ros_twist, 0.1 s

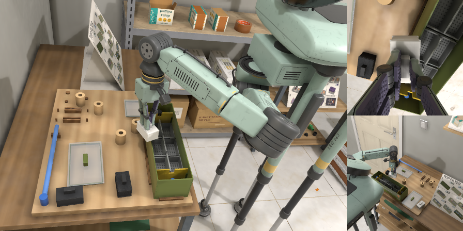R 587 92 186, -2 6 -100, -93 -38 -1, 11. Base. Camera 730 754 779, -24 -74 -63, -97 18 16

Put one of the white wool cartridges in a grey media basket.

twist: {linear: {x: -0.132, y: 0.110, z: 0.001}, angular: {x: 0.07, y: 0.03, z: -0.70}}
gripper: {position: 0.000}
cmd_vel: {linear: {x: 0.000, y: 0.000}, angular: {z: 0.00}}
